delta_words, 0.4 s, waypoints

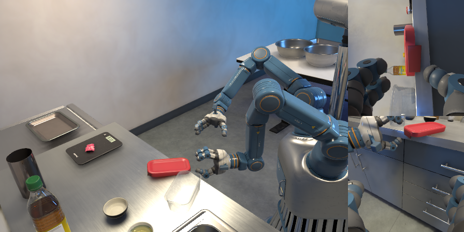R 101 752 1225, -39 27 -88, -92 0 40, 110, tips 0 -67 116, 15 66 117, -15 66 117. L 34 741 968, -99 -9 -10, -9 100 -5, 45, tips 0 35 116, 15 -33 117, -15 -33 117. Camera 751, -5 47 88, 100 10 0

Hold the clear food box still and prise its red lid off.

R right 1 down 3 tipaway 0 close 1t500500500i500500500m500499500 L down 3 tipaway 0t500500500i500501499m500501499
